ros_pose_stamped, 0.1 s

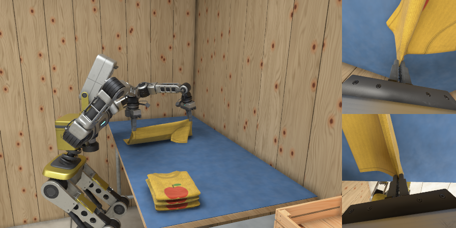R 269 70 129, 0 1 -100, 59 -81 0, 4. L 588 304 131, 17 12 -98, -59 81 0, 4. Base. Camera 587 -1436 611, -7 97 -25, 100 7 1
right_pose: {position: {x: 0.2689, y: 0.0703, z: 0.1294}, orientation: {x: -0.950, y: -0.311, z: -0.002, w: 0.002}}
right_gripper: {position: 0.0039}
left_pose: {position: {x: 0.5884, y: 0.3041, z: 0.1306}, orientation: {x: -0.310, y: 0.945, z: 0.033, w: 0.099}}
left_gripper: {position: 0.0041}
base: {forward: 0.0000, left: 0.0000, turn_left: 0.000}

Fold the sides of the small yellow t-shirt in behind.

right_pose: {position: {x: 0.2694, y: 0.0458, z: 0.1434}, orientation: {x: -0.938, y: -0.348, z: 0.001, w: -0.001}}
right_gripper: {position: 0.0052}
left_pose: {position: {x: 0.5711, y: 0.3022, z: 0.1446}, orientation: {x: -0.347, y: 0.932, z: 0.037, w: 0.098}}
left_gripper: {position: 0.0053}
